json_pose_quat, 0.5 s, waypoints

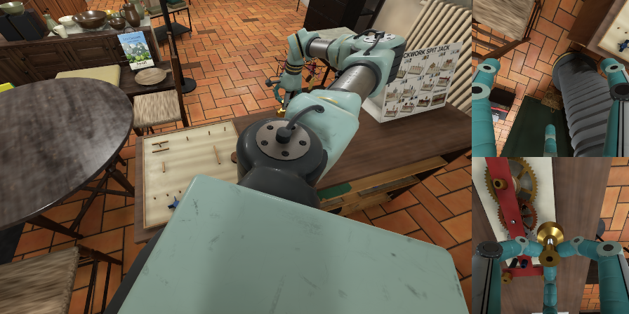R 68 -770 137, 0 0 -100, 7 -100 0, 20, tips 0 -19 132, 16 8 131, -15 8 131. L 487 56 375, 0 0 -100, 0 -100 0, 142, tips 0 82 147, 71 -41 147, -71 -41 147. Base. Head -71 53. Camera 48 -73 653, 19 -57 -80, -95 -33 0
{"right": {"position": [0.068, -0.770, 0.137], "rotation": [0.000, 0.999, 0.034, 0.001], "gripper": 0.020, "thumb": [0.000, -0.019, 0.132], "index": [0.016, 0.008, 0.131], "middle": [-0.015, 0.008, 0.131]}, "left": {"position": [0.487, 0.056, 0.375], "rotation": [0.001, -1.000, -0.001, 0.001], "gripper": 0.142, "thumb": [0.000, 0.082, 0.147], "index": [0.071, -0.041, 0.147], "middle": [-0.071, -0.041, 0.147]}, "base": [0.000, 0.000, 0.000], "head": [-1.239, 0.925]}

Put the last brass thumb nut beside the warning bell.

{"right": {"position": [0.069, -0.770, 0.118], "gripper": 0.006, "thumb": [0.000, -0.013, 0.128], "index": [0.008, 0.002, 0.126], "middle": [-0.007, 0.004, 0.126]}, "left": {"position": [0.488, 0.056, 0.375], "rotation": [0.000, -1.000, -0.001, 0.000]}}
